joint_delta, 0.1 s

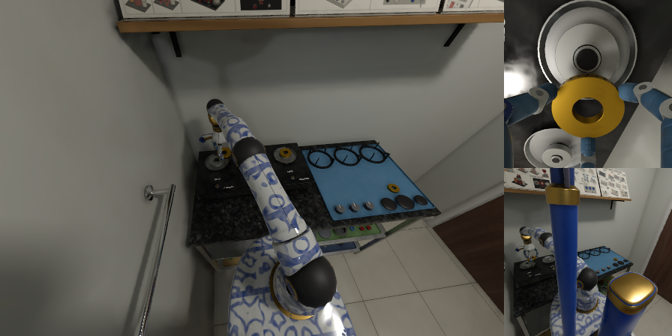R joints -19 64 -2 37 1 79 31, 671 204 141, 1 -1 -100, 98 -22 1, 72, tips 0 -44 146, 38 22 146, -38 22 147. Torso joints 580. Base. Camera 17 141 761, 64 -9 -76, -13 -99 0

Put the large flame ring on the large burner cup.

R478503500502500495522485t500511498i486492497m515493497 B500500500
